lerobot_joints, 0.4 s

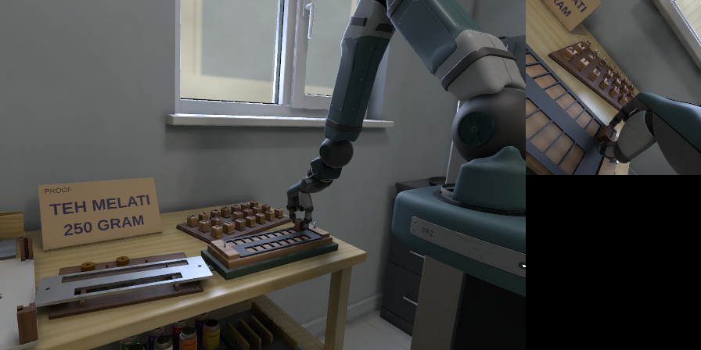R joints 97 35 132 -24 -9, 13 -455 61, -10 0 -100, 0 -100 0, 18, tips 15 23 124, 15 69 126, 6 43 66. Torso joints 626. Base. Camera 608 217 365, -56 -81 -20, -83 56 5
{"j1.pos": 97.1, "j2.pos": 35.1, "j3.pos": 131.5, "j4.pos": -23.9, "j5.pos": -9.1, "grip.pos": 19, "thumb_x.pos": 15.3, "thumb_y.pos": 23.1, "thumb_z.pos": 124.1, "index_x.pos": 15.3, "index_y.pos": 69.1, "index_z.pos": 125.6, "middle_x.pos": 6.3, "middle_y.pos": 43.2, "middle_z.pos": 65.6, "t1.pos": 626.3, "forward.pos": 0.0, "left.pos": 0.0, "turn_left.pos": 0.0}

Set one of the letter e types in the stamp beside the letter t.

{"j1.pos": 96.9, "j2.pos": 30.1, "j3.pos": 131.3, "j4.pos": -18.7, "j5.pos": -9.0, "grip.pos": 19, "thumb_x.pos": 15.4, "thumb_y.pos": 23.3, "thumb_z.pos": 124.1, "index_x.pos": 15.3, "index_y.pos": 69.8, "index_z.pos": 125.6, "middle_x.pos": 6.3, "middle_y.pos": 43.5, "middle_z.pos": 73.1, "t1.pos": 626.3, "forward.pos": 0.0, "left.pos": 0.0, "turn_left.pos": 0.0}
